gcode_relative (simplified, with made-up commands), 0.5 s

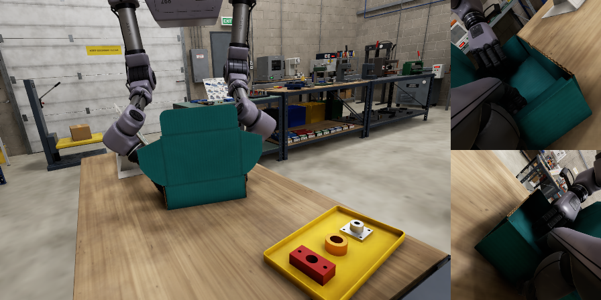R 339 -114 28, 24 9 -97, -10 99 7, 14, tips 15 40 123, 22 69 124, 5 69 124, -13 68 121, -33 69 110. L 320 101 17, 6 0 -100, -9 100 0, 57, tips 15 -9 125, 24 -83 125, 5 -81 125, -13 -76 121, -34 -76 109. Base. Camera 1075 20 378, -95 8 -30, 11 99 -7

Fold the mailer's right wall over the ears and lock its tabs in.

T1 G91 G1 X0.6 Y-4.1 Z-0.3 A0.0 B0.0 C0.0 S0.0
T1 M100 (thumb) -2.3 -16.8 10.0
T1 M100 (index) 0.4 9.8 3.0
T1 M100 (middle) 0.0 3.9 1.0
T1 M100 (ring) 0.0 1.6 0.5
T1 M100 (little) 0.1 1.5 0.0
T2 G91 G1 X0.0 Y0.0 Z0.0 A0.0 B0.0 C0.0 S55.7
